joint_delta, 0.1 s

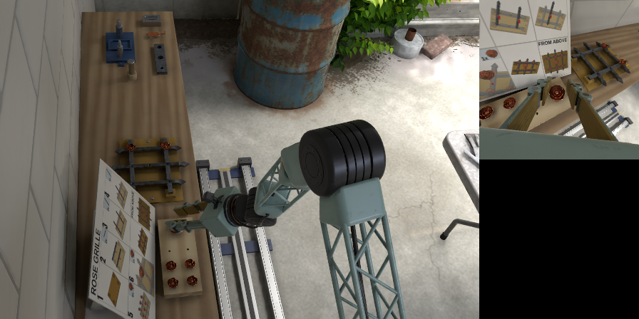R joints -12 44 117 118 35 22, 829 337 831, 40 60 -69, 84 -55 2, 43. Torso joints 31. Base. Camera -32 452 2185, 61 -20 -77, -17 -98 11

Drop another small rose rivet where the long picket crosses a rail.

R505482559502520466500
